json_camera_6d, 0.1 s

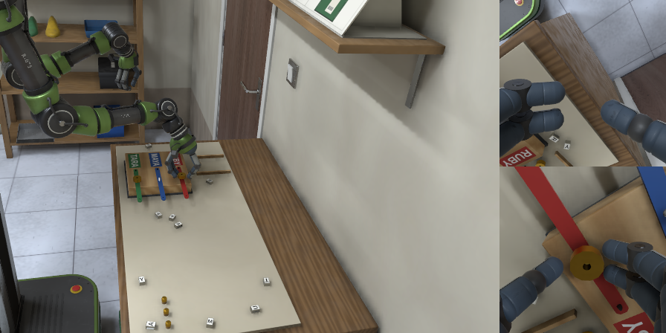R -232 25 1645, -10 85 51, -98 -17 11, 32, tips 0 -25 145, 12 24 146, -12 24 147. L -473 -309 1892, -7 86 50, 38 -44 81, 26, tips 0 22 129, 12 -21 131, -12 -21 131. Base. Camera 957, 10 -86 -51
{"right": {"position": [-0.232, 0.025, 1.645], "rotation": [-0.182, 0.489, -0.853, -0.979, -0.174, 0.109], "gripper": 0.032, "thumb": [0.000, -0.025, 0.145], "index": [0.012, 0.024, 0.146], "middle": [-0.012, 0.024, 0.147]}, "left": {"position": [-0.473, -0.309, 1.892], "rotation": [-0.923, -0.247, 0.296, 0.380, -0.444, 0.812], "gripper": 0.026, "thumb": [0.000, 0.022, 0.129], "index": [0.012, -0.021, 0.131], "middle": [-0.012, -0.021, 0.131]}, "base": [0.000, 0.000, 0.000]}

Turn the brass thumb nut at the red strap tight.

{"right": {"position": [-0.232, 0.025, 1.645], "rotation": [-0.182, 0.489, -0.853, -0.979, -0.175, 0.109], "gripper": 0.030, "thumb": [0.000, -0.023, 0.145], "index": [0.012, 0.022, 0.146], "middle": [-0.012, 0.021, 0.147]}, "left": {"position": [-0.473, -0.309, 1.892], "rotation": [-0.922, -0.247, 0.296, 0.380, -0.444, 0.812], "gripper": 0.026, "thumb": [0.000, 0.023, 0.129], "index": [0.012, -0.021, 0.131], "middle": [-0.012, -0.021, 0.131]}, "base": [0.000, 0.000, 0.000]}
